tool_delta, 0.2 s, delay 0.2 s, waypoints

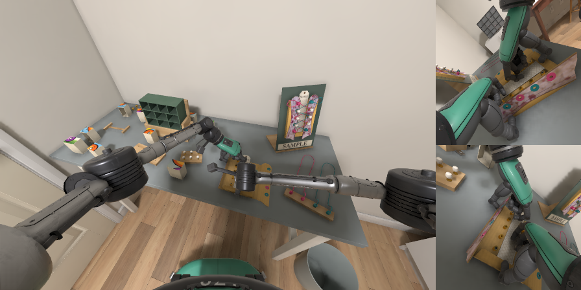R 87 535 296, -3 100 -7, 32 7 95, 32, tips 15 14 108, 16 79 108, 6 43 74, -10 40 66, -21 39 59. L 70 535 401, 16 99 -2, -94 16 30, 32, tips 16 -14 108, 16 -79 109, 6 -43 74, -10 -41 65, -22 -39 59. Base. Head 0 41. Camera 538, 0 72 69, 100 0 0

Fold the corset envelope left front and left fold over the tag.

R499498517503498499506t501500501i499509506m500500500r500500500l499500500 L498497502501500500499t500498500i500500500m500500500r500500499l500500500 B500499500 E498496
